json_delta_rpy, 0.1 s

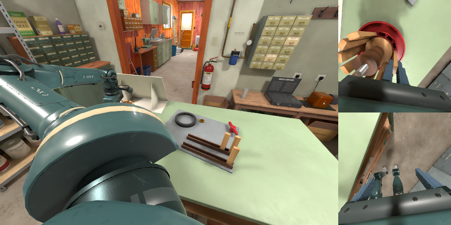R 379 -171 1079, 0 0 -100, 0 -100 0, 110. L 74 682 999, 0 0 -100, -53 -85 0, 11. Base. Head 63 35. Camera 70 78 1388, 37 72 -58, 89 -46 0

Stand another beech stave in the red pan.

{"left": {"position": {"x": 0.0, "y": 0.1, "z": -1.0}, "grip": 0.00}}
